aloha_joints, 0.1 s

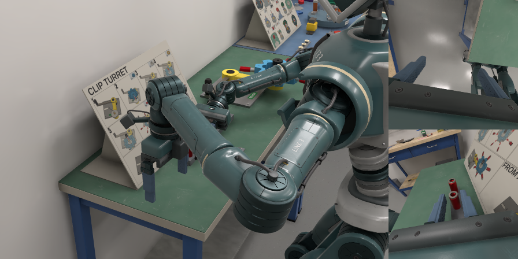R joints 55 31 -79 84 -44 42 -86, 451 46 51, -8 95 -31, 100 9 0, 31. L joints 111 98 -99 125 -85 101 -152, 301 418 181, 1 0 -100, 0 -100 0, 110. Torso joints 413. Base. Camera -195 1113 798, 46 -74 -50, -85 -53 1
[1.946, 1.704, -1.731, 2.182, -1.491, 1.763, -2.651, 1.00, 0.955, 0.543, -1.379, 1.462, -0.768, 0.728, -1.502, 0.28, 0.413, 0.000, 0.000, 0.000]

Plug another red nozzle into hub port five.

[1.946, 1.704, -1.732, 2.182, -1.491, 1.763, -2.651, 1.00, 0.949, 0.535, -1.381, 1.454, -0.773, 0.722, -1.506, 0.28, 0.413, 0.000, 0.000, 0.000]
